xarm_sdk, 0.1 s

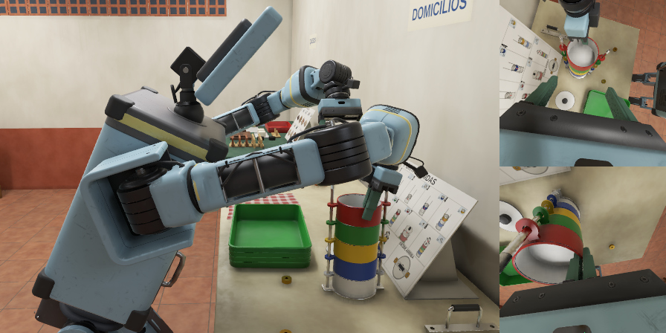R 528 -67 233, -27 -2 -96, 2 -100 2, 4. L 518 112 373, 1 -53 -85, -100 -1 0, 90. Base. Camera 189 -928 580, 7 97 -25, 100 -7 0
right.set_servo_cartesian([527.7, -67.5, 233.1, 179.0, 15.8, 0.9])
right.set_gripper_position(29)
left.set_servo_cartesian([517.6, 111.5, 372.7, -179.7, -32.0, -89.9])
left.set_gripper_position(697)
base.move(0.0, 0.0, 0.0)

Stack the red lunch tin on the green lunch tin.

right.set_servo_cartesian([526.8, -67.3, 230.1, 178.8, 15.9, 0.9])
right.set_gripper_position(0)
left.set_servo_cartesian([517.9, 111.6, 372.3, -179.7, -32.0, -89.9])
base.move(-0.1, 0.0, 0.0)
